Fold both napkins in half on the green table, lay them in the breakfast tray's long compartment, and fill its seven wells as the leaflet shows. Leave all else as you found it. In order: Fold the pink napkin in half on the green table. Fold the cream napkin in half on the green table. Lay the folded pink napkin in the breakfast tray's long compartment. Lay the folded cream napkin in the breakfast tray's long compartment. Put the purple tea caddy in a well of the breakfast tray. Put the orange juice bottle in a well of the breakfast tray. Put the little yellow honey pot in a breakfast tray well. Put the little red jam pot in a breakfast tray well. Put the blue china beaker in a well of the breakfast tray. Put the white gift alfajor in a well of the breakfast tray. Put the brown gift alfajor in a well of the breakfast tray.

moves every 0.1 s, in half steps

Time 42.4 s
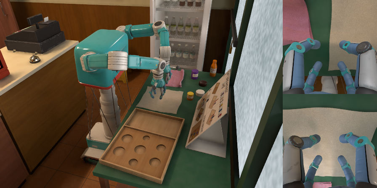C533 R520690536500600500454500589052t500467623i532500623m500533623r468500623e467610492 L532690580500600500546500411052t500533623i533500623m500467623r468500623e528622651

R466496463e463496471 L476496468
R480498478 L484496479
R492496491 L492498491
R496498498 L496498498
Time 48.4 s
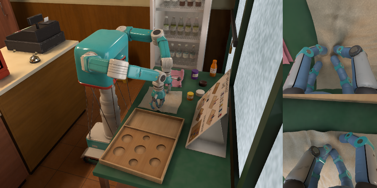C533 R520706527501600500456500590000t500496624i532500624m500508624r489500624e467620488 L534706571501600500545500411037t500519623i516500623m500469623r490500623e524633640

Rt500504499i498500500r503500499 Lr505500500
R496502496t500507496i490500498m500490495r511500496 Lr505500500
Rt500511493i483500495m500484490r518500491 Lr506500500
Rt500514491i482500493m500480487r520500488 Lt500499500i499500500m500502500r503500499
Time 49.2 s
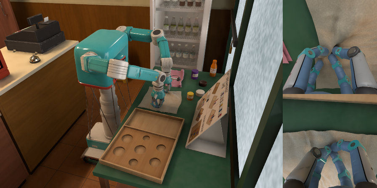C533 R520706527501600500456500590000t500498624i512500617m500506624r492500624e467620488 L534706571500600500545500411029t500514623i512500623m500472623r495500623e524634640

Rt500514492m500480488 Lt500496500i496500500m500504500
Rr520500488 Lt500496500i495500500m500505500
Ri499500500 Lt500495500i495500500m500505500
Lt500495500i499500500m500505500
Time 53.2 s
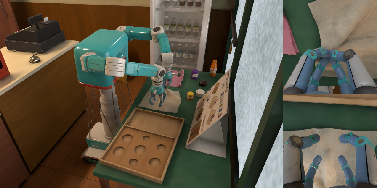C533 R518698527500600500456500590054t500466623i532500623m500534624r466500624e464616487 L534697571500600500545500411003t500507621i508500622m500490621r496500622e524629641

R494498503m500499500r501500500
hold
R496496501
R496498501
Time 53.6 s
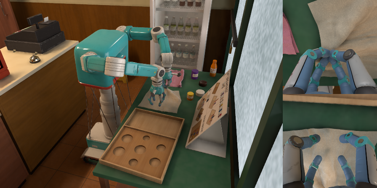C533 R518698528500600500456500590053t500467623i533500623m500533624r467500624e464615487 L534697571500600500545500411003t500507621i508500622m500490621r496500622e524629641

R496498501
hold
hold
hold
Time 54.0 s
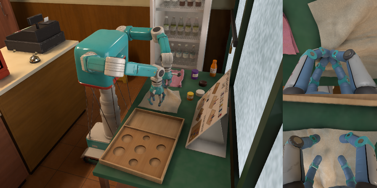C533 R517698528500600500456500590053t500467623i533500623m500533624r467500624e463615487 L534697571500600500545500411003t500507621i508500622m500490621r496500622e524629641

R499500499500500497500
R497508500499500496500
R497518500496500493500
R499526501495498488500
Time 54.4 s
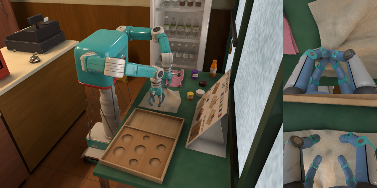C533 R517700527503600499456503590053t500467623i533500623m500533624r467500624e463616487 L534697571500600500545500411003t500507621i508500622m500490621r496500622e524629641

R499526501496498487500
R499520501499500490500
R499512501499500493500
R499506501
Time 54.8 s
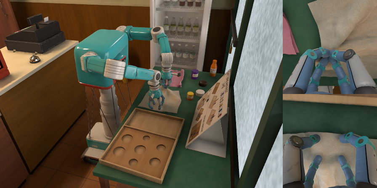C533 R518705527511599497455508589053t500467623i533500623m500533624r467500624e463618486 L534697571500600500545500411003t500507621i508500622m500490621r496500622e524629641

R497502500
R499502499
hold
hold
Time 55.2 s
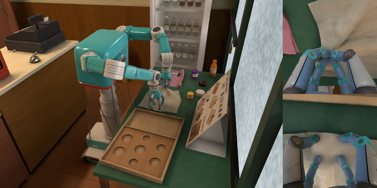C533 R518705528511599497455508589052t500467623i532500623m500533623r467500624e463618486 L534697571500600500545500411003t500507621i508500622m500490621r496500622e524629641

R501502499499500501500
R506502497
R509502495499502501500
R512502495
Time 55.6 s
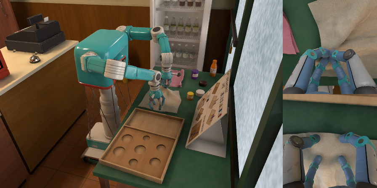C533 R518705527510599497455507589054t500467623i532500623m500534623r467500624e464619486 L534697571500600500545500411003t500507621i508500622m500490621r496500622e524629641

R510504496500500506500m500499500
R506506497505500517500m500498500
R504506499506502519500
Rm500497500
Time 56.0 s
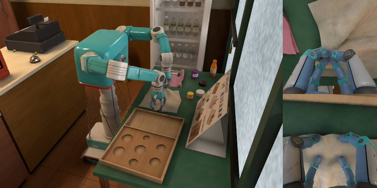C533 R520706527501600500455500589054t500467623i533500623m500534623r467500623e466621488 L534697571500600500545500411003t500507621i508500622m500490621r496500622e524629641

R501502499500500503500
Rr499500500
R499500499m500498500
hold
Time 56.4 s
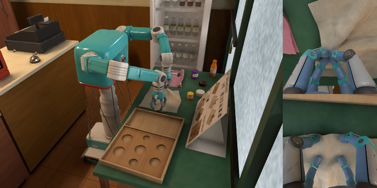C533 R520706527500600500455500589053t500467623i533500623m500533623r468500623e467621488 L534697571500600500545500411003t500507621i508500622m500490621r496500622e524629641

hold
R499502499
Rr498500500
R499504499t500501500
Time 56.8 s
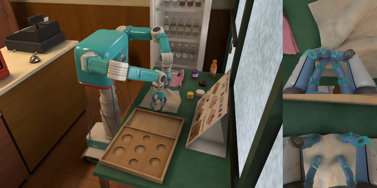C533 R520706527500600500455500589053t500467623i533500623m500533623r468500623e467621488 L534697571500600500545500411003t500507621i508500622m500490621r496500622e524629641

hold
Rm500497500
hold
Rr499500501
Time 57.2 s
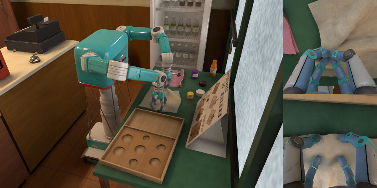C533 R520706527500600500455500589053t500467623i533500623m500533623r467500623e467621488 L534697571500600500545500411003t500507621i508500622m500490621r496500622e524629641

hold
Ri500500501
R499500499
R499502499
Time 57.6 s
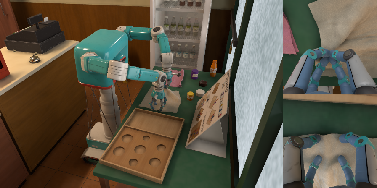C533 R520706527500600500455500589051t500468623i532500623m500532623r467500623e467621488 L534697571500600500545500411003t500507621i508500622m500490621r496500622e524629641

R499504499t500505500i495500500m500494500r505500500
hold
Rt500505500i494500500m500495500r505500500
Rt500505500i499500500m500495500r506500500
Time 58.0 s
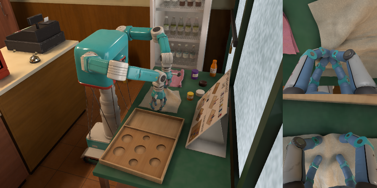C533 R520706527500600500455500589041t500472623i532500624m500527623r468500624e467621488 L534697571500600500545500411003t500507621i508500622m500490621r496500622e524629641

Rt500505500m500495500
Rt500505500m500495500r502500499
R496506498499500501500t500505500m500495500
Rt500505500m500495500
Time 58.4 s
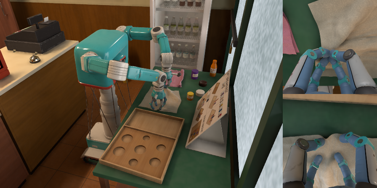C533 R520706527500600500455500589030t500478623i533500624m500521623r468500623e467621488 L534697571500600500545500411003t500507621i508500622m500490621r496500622e524629641

Rt500506500m500495500r501500500
R497504497t500506500m500499500
Rt500506499
Rt500507499
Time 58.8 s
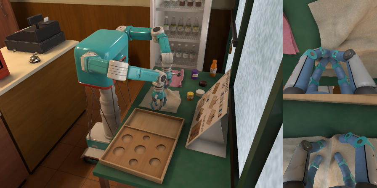C533 R520706527500600500455500589026t500483624i532500624m500522624r469500623e467621488 L534697571500600500545500411003t500507621i508500622m500490621r496500622e524629641

Rt500507499
Rt500505500
Rt500505500
Rt500505500
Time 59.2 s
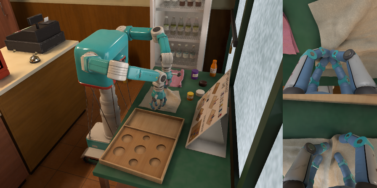C533 R520706527500600500455500589018t500490624i532500624m500522624r469500623e467621488 L534697571500600500545500411003t500507621i508500622m500490621r496500622e524629641

Rt500506500
Rt500505497i492500498m500492497r507500498
Rt500509494i485500495m500486494r514500496
Rt500511492i480500493m500482491r519500493
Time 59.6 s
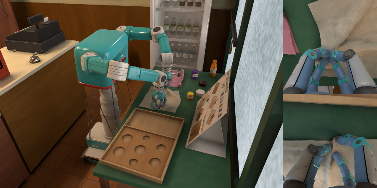C533 R520706526500600499455501590010t500494623i528500623m500518622r473500622e467621488 L534697571500600500545500411003t500507621i508500622m500490621r496500622e524629641

Rt500508495i486500495m500487494r514500495 L499496501
hold
Rt500506497r503500500
Rm500490495
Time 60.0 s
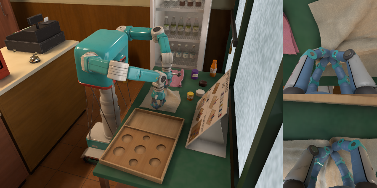C533 R520707527499600500455500589000t500499620i514500618m500512620r487500618e467621488 L534697571500600500545500411003t500507621i508500622m500490621r496500622e524629641

Rt500507496i497500499m500489495
R499494501t500507496r502500499
R499486501
R499474501t500508496i496500499m500488494r503500499
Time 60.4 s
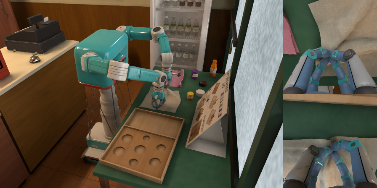C533 R520706527499600500455500589000t500499621i513500618m500511621r488500618e467621488 L534697571500600500545500411003t500507621i508500622m500490621r496500622e524629641

R499462501
R499462501
R497470500t500509495i496500498m500487493
R499480499r503500498
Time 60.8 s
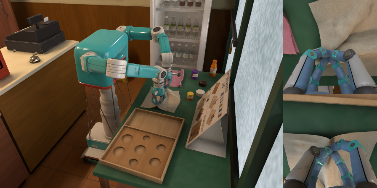C533 R520699527499600500455500589000t500499621i513500619m500512621r488500618e465618487 L534697571500600500545500411003t500507621i508500622m500490621r496500622e524629641

Ri495500498
Rm500486493r504500499
hold
Rt500509495
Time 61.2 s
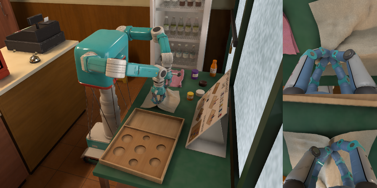C533 R520698527499600500455500589000t500499621i513500619m500512621r488500619e465617487 L534697571500600500545500411003t500507621i508500622m500490621r496500622e524629641

Rm500486493r504500498
R497496503t500510495
R493488504t500510494i494500497m500485492 L493488504
R486478505500500497500t500511494r505500498 L486478505
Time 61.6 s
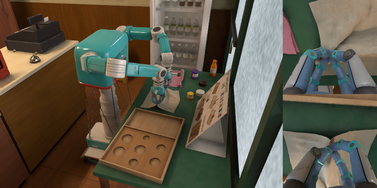C533 R519697527499600500455500589000t500500622i513500619m500512622r489500619e464617487 L534697571500600500545500411003t500507621i508500622m500490621r496500622e524628642

R473458509m500484492 L474458507
R463442512e472466493 L463442512
R455428516t500511493i494500497e465456494 L454428518
R450424519m500483491r505500497 L448422517
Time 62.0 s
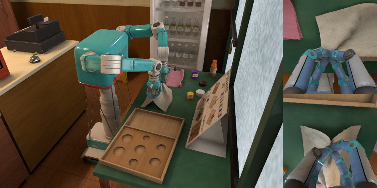C533 R513688529501600500455501589000t500500623i512500619m500512622r489500619e458610485 L528688573500600500545500411003t500507621i508500622m500490621r496500622e525620645

R448430517 L450428516
R451438515i493500497 L454436515
R455444516 L455444516
R457450515 L455450516
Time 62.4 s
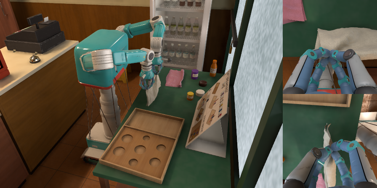C533 R502673533501600500455501589000t500500623i512500619m500512622r489500619e450604483 L517672577500600500545500411003t500507621i508500622m500490621r496500622e523611649

R463470512t500512493 L464470511
R475494509 L475492509
R491516505 L490516504
R503530500r506500498e511510501 L501532499
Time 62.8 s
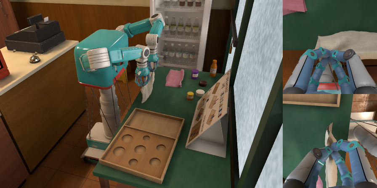C533 R497670534501600500455501589000t500500623i512500619m500512623r489500619e447603483 L511669579500600500545500411003t500507621i508500622m500490621r496500622e523608650

R516538494r506500497e518512502 L514540495
R526542490e524518503 L527542491
R536544486e529522506 L537544488
R540546485e532524506 L540548485
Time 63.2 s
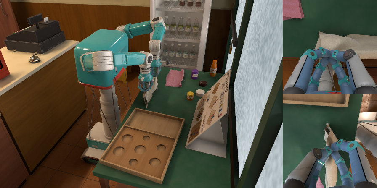C533 R502680532500600500455500589000t500500623i512500619m500512623r489500619e452606483 L517680577500600500545500411003t500507621i508500622m500490621r496500622e524614648

R545546484e534526507 L543548485
R545548484500500500500 L545548487
R545548487 L545548484
R546546485 L545548484
